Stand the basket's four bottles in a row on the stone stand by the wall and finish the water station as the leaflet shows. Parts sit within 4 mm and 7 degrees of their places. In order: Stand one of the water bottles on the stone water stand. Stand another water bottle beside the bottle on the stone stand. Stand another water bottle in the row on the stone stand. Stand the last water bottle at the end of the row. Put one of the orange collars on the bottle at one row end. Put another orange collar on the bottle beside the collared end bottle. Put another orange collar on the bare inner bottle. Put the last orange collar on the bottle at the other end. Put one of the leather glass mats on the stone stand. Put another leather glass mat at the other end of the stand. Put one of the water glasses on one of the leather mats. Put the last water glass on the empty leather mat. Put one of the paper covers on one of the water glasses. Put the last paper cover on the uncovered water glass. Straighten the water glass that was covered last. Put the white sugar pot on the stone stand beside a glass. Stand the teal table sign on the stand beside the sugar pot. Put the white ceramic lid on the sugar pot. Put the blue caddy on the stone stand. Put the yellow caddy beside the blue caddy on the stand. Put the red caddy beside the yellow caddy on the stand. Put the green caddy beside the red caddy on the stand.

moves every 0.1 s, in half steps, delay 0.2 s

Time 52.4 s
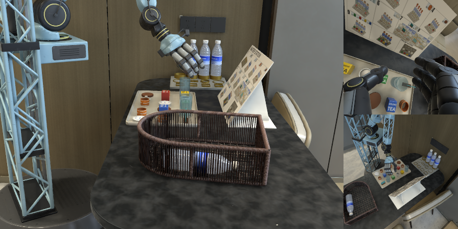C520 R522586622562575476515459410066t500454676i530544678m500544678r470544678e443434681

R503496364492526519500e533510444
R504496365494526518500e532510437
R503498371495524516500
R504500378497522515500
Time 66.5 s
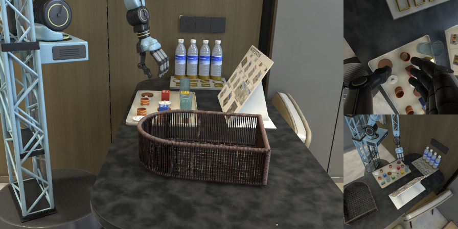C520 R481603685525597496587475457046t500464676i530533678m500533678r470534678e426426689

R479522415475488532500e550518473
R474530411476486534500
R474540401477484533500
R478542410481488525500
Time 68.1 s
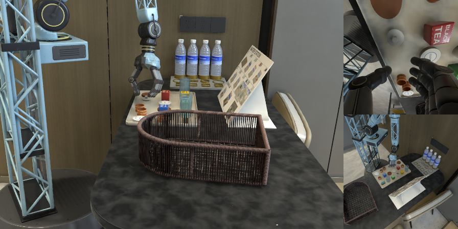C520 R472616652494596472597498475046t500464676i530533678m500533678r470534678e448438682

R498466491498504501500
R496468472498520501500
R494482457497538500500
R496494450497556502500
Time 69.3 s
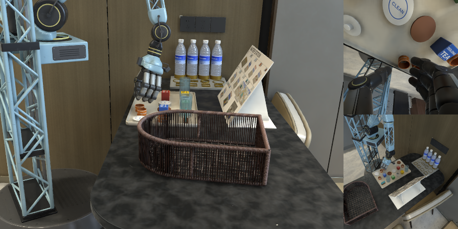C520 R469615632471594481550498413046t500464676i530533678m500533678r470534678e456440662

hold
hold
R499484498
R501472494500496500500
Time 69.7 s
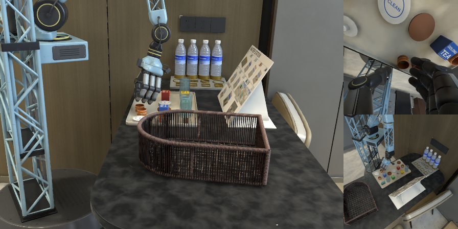C520 R469615632471594482549498413046t500464676i530533678m500533678r470534678e457440662

R501474484502486499500
R503486475502474499500
R503496468502460499500
R503502468500446497500
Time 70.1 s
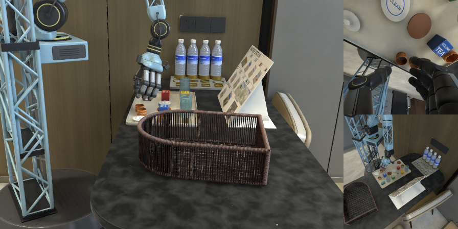C520 R469611629474594480558499418046t500464676i530533678m500533678r470534678e452436660

R501504472500438497500
R502506476503436498500
R502508473503438498500
R501512469502442499500
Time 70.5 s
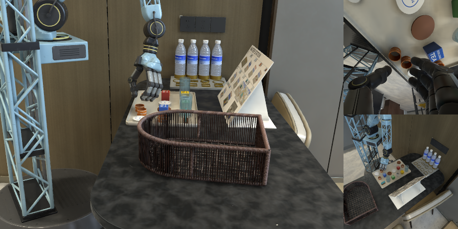C520 R470612622485595473586499450046t500464676i530533678m500533678r470534678e451435661

R502518473502458499500
R501520479502474499500
R502514486499488498500
R501506494
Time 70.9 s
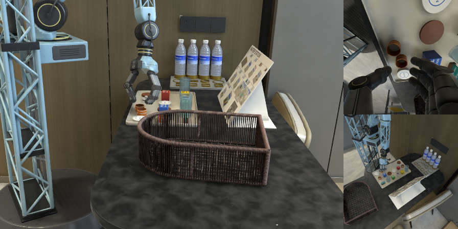C520 R470615616495596472598499480046t500464676i530533678m500533678r470534678e453438662

R502502499
R500502497500500500500
hold
hold
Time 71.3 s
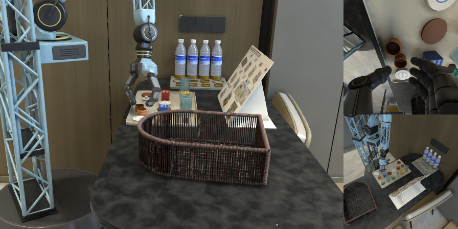C520 R471616616496596471598498482046t500464676i530533678m500533678r470534678e455439664

R500514503
R502528503
R502534503
R501528502t500502500i500498500m500498500r500498500
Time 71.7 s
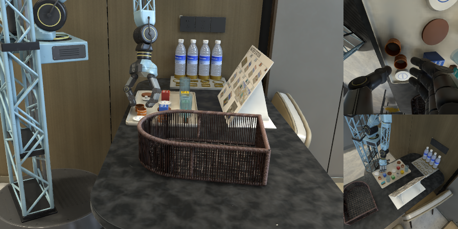C520 R471619616496596471598498482046t500464676i530533678m500533678r470534678e458442665

R498518501t500505500i500495500m500495500r500495500
R500508500i500495500m500495500
R500502500t500505500i500495500m500495500r500495500
R499502498t500501500i500499500m500499500r500499500
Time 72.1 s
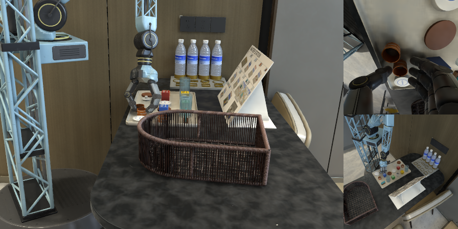C520 R471623616496596471598499482039t500468676i530530678m500530678r470530678e462446668

Rt500503499i500499499m500498499r500499499
Rt500506498i500497499m500496499r500498499
Rt500509498i500496499m500495499r500496499
Rt500508498
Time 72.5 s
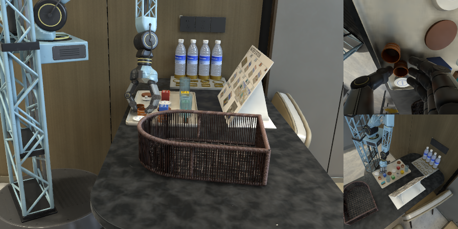C520 R471624616496596471598498482035t500471675i530526677m500529678r470527677e462446668

R500496500t500507498i500497499m500493498
R501476502i500497500m500491498r500497500
R504454505500498500500t500506499
R512436521500492500500
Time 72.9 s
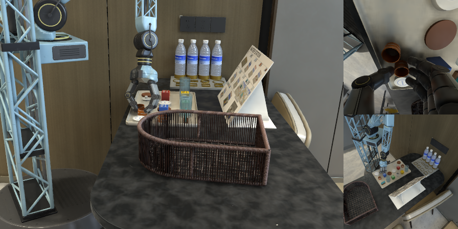C520 R471622616496596471598498482034t500473675i530523677m500530678r470524677e460444667

R525430542500482500500t500507499m500490498e424434483
R541428569500462500500i500499500r500499500e419438497
R552432586500442500500e421446509
R559438599500430500500t500505499m500491498e429456510
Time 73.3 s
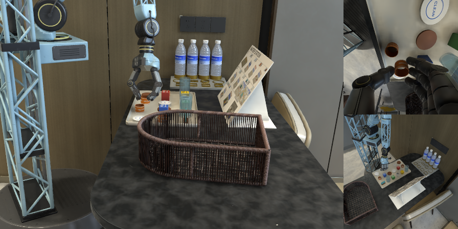C520 R476607624501596471600498497034t500473675i530522677m500530679r470522677e445431665

R561444602500428500500t500503499i500501500m500492498r500501500
R563450603500426500500t500502500i500502501m500493499r500502501
R562454606500426500500t500501500
R565456606500424500500i500502501m500494499r500502501
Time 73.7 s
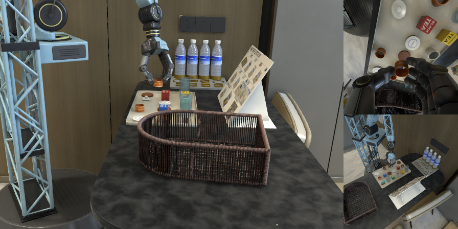C520 R489595646516596475588498547034t500472676i530522677m500530679r470523677e431423666

R564456605501426502500t500501499
R565458604501426502500
R567462605502426499500i500501500m500495499r500501500
R568464607502424499500
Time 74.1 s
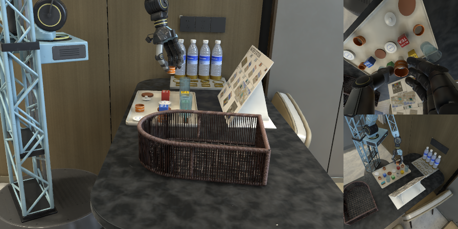C520 R503586669525596486550500587035t500471676i530523678m500529679r470524678e428421661

R568464607503424500500t500504499i500500499m500494498r500500499
R570466606503424500500t500506499i500499499m500493498r500499499
R570468606503426500500t500507498i500498499m500492498r500498499
R569470608503426500500t500509498i500497500m500492498r500497500e571544432
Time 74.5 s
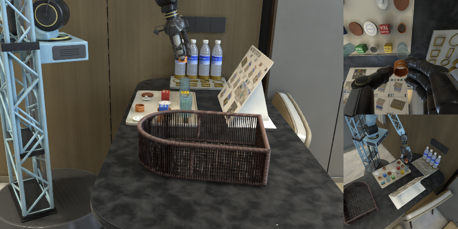C520 R518578692529596501497500600034t500471676i530523677m500528679r470524677e433423652

R569472608503426500500
R570474603503428500500i500499500m500491498r500499500
R566476601503430500500t500504499i500501500m500493498r500501500
R563478598503432500500t500502499i500502500m500493498r500502500
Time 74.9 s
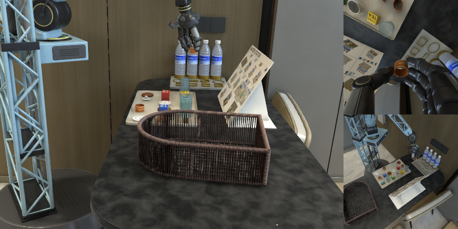C520 R533570718522596517440499580033t500473676i530521677m500529679r470522677e449434641

R562480596503434500500t500501500i500503501m500494499r500503501
R561482597503436500500t500501500
R561484597503436500500t500502499i500501500m500493498r500501500
R558486594502438499500t500503499m500494498
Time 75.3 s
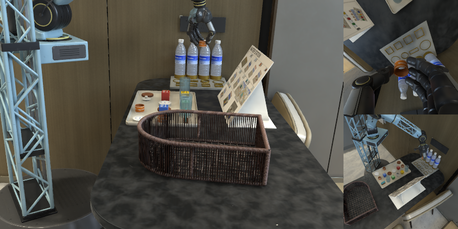C520 R545566736512596526412498548035t500471676i530523678m500529679r470524678e468453637

R556488591502442499500
R552490589502444499500t500505499m500494499r500499500
R550494583502450499500t500508498i500498500m500492498r500498500
R545498577502460499500
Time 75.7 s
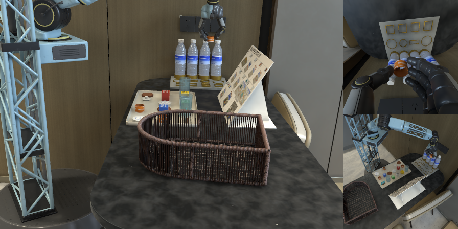C520 R556563755499596529400498505034t500471676i530524677m500528678r470524677e483474648

R539500573500466497500
R534504570500472497500t500505499i500501500m500493498r500501500
R528512559499482498500t500503499m500494498
R520516545499492498500t500502499i500502500r500502500
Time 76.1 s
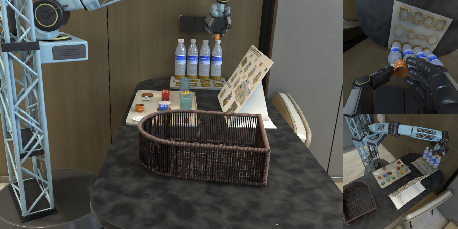C520 R565563770491596528402498478034t500472676i530522677m500529679r470523677e489490669

R511510527t500502500m500495499
R506504511502500499500t500503499m500494498
Rt500506499i500499500m500492499r500499500
Rt500508498i500498500m500492498r500498500
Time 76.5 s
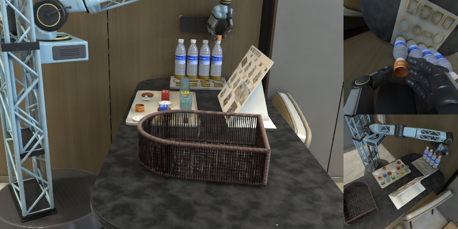C520 R568565776490596528403498474035t500471676i530524677m500529678r470524677e489496679

R498500501
Rt500506498m500493498
R500504500t500503499i500501500m500494498r500501500
R498514501t500502499i500502500
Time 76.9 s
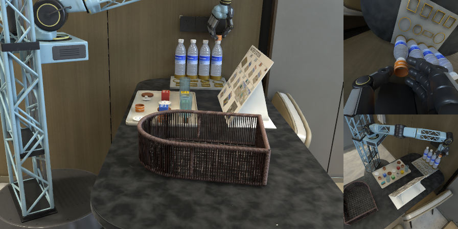C520 R568565776490595528403498474034t500472676i530522677m500529679r470523677e489496679

R498526501t500501500m500494499r500502501
R500532500m500494499r500501500e506518495
R500532500t500505499i500499500m500493499e508520494
R500526500r500499500
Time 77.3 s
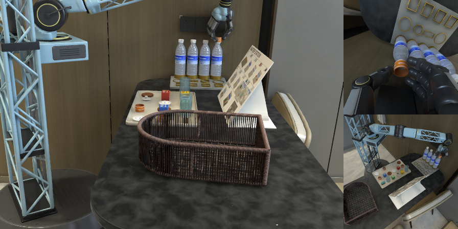C520 R568570777491596528403498474035t500471676i530524677m500529679r470524678e490498679

R500518500t500504499i500499500m500496499
R499510498t500501500i500501500m500499500r500500501
R499506498t500499500m500500499r500501500
R499502498t500498500i500502500m500501500r500502500
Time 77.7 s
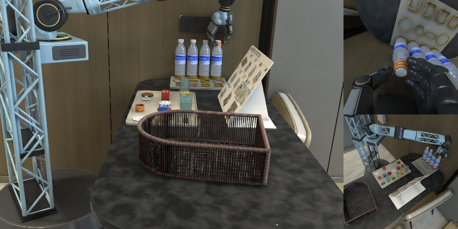C520 R568574777490596528403498474036t500471676i530523677m500529679r470524678e491500678

Rt500498500i500502500
R497500500t500498500i500502500m500501500r500502500
R497498500t500496500i500504500m500503500r500504500
Ri500505500r500504500
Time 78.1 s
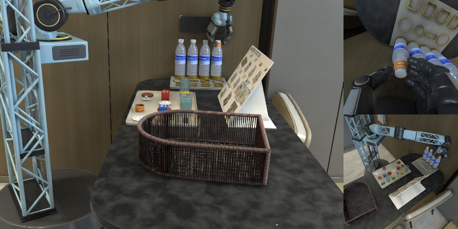C520 R567574777490596528403498474038t500469676i530525678m500530679r470526678e491500677

Rt500498500i500505501m500501500r500505500
hold
Ri500502500m500499499
R500494497
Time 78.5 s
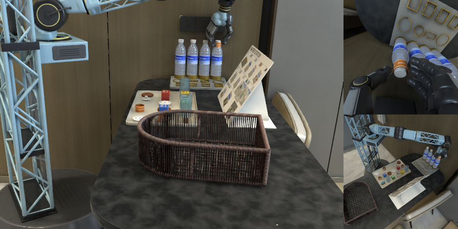C520 R567574777490595528403498474044t500466676i530530678m500533679r470531678e491500677

R500474487
R496456475t500499499i500502500m500502500r500502500
R484448457500502500500
R470456442500504500500i500502500
